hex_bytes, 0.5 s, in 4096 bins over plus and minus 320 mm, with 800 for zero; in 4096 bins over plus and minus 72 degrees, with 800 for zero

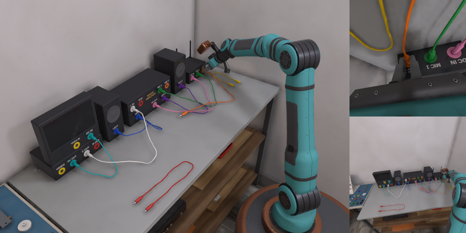R 167 916 1660, -50 77 39, -62 0 -79, 12. Camera 955, -1 60 80, 100 2 0

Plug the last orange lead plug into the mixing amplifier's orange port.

8087FB7ED8067FB801BC4
